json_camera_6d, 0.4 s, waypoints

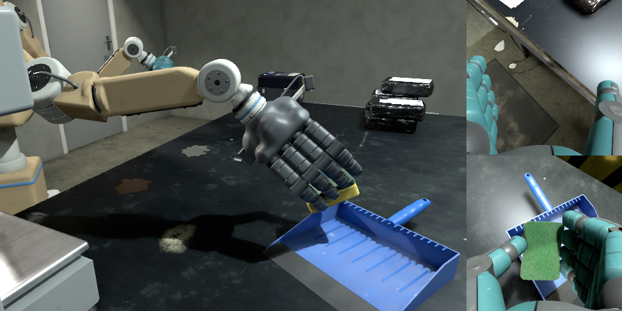R 174 40 678, 74 65 14, 3 18 -98, 51, tips 0 -41 181, 43 36 183, 14 36 183, -14 36 183, -43 36 183. L -207 -264 1526, 68 58 45, 32 32 -89, 156, tips 0 97 180, 43 -93 183, 14 -93 183, -14 -93 183, -43 -93 183. Camera 406, -1 -94 -35
{"right": {"position": [0.174, 0.040, 0.678], "rotation": [0.667, -0.736, -0.117, 0.027, 0.181, -0.983], "gripper": 0.051, "thumb": [0.000, -0.041, 0.181], "index": [0.043, 0.036, 0.183], "middle": [0.014, 0.036, 0.183], "ring": [-0.014, 0.036, 0.183], "little": [-0.043, 0.036, 0.183]}, "left": {"position": [-0.207, -0.264, 1.526], "rotation": [0.664, -0.747, -0.035, 0.316, 0.323, -0.892], "gripper": 0.156, "thumb": [0.000, 0.097, 0.180], "index": [0.043, -0.093, 0.183], "middle": [0.014, -0.093, 0.183], "ring": [-0.014, -0.093, 0.183], "little": [-0.043, -0.093, 0.183]}}

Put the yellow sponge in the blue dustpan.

{"right": {"position": [0.175, 0.039, 0.677], "rotation": [0.666, -0.737, -0.117, 0.028, 0.182, -0.983], "gripper": 0.048, "thumb": [0.000, -0.039, 0.181], "index": [0.043, 0.035, 0.183], "middle": [0.014, 0.035, 0.183], "ring": [-0.014, 0.035, 0.183], "little": [-0.043, 0.035, 0.183]}, "left": {"position": [-0.206, -0.265, 1.525], "rotation": [0.664, -0.747, -0.035, 0.314, 0.322, -0.893], "gripper": 0.156, "thumb": [0.000, 0.097, 0.180], "index": [0.043, -0.093, 0.183], "middle": [0.014, -0.093, 0.183], "ring": [-0.014, -0.093, 0.183], "little": [-0.043, -0.093, 0.183]}}
